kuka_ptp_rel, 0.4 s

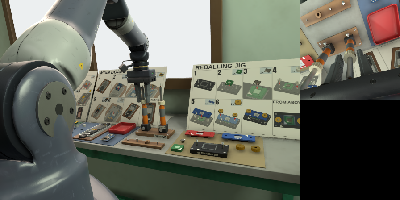R joints -38 55 51 0 74 -161, 534 365 147, 0 0 -100, -32 95 0, 31. Torso joints 489. Base. Camera 33 -290 313, 62 76 -20, 76 -64 -8

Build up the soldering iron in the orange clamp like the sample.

PTP_REL {A1 -0.03, A2 0.08, A3 -0.16, A4 -0.06, A5 0.22, A6 -2.97}
GRIP(0.0)
